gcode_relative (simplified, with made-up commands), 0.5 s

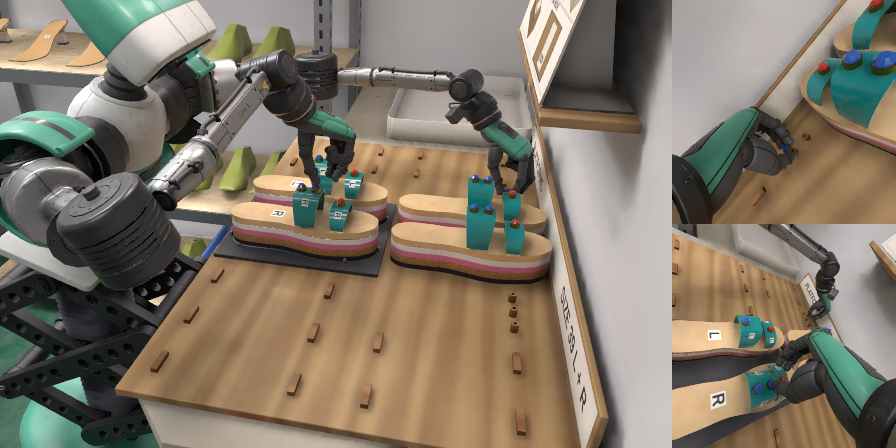R 461 13 155, 1 0 -100, 64 77 1, 20, tips 14 29 125, 23 63 125, 6 64 125, -10 40 64, -21 38 57. L 781 235 50, 5 -1 -100, -94 34 -5, 8, tips 15 -36 124, 24 -58 125, 6 -59 125, -10 -43 56, -22 -42 51. Base. Camera 666 -845 581, -18 84 -51, 98 21 0

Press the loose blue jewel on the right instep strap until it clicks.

T1 G91 G1 X-0.5 Y0.3 Z-5.8 A0.0 B0.0 C0.0 S17.9
T1 M100 (thumb) 1.0 0.5 -0.3
T1 M100 (ring) -0.1 0.4 1.2
T1 M100 (little) -0.1 0.5 2.2
T2 G91 G1 X-0.3 Y-0.1 Z0.2 A0.0 B0.0 C0.0 S0.0
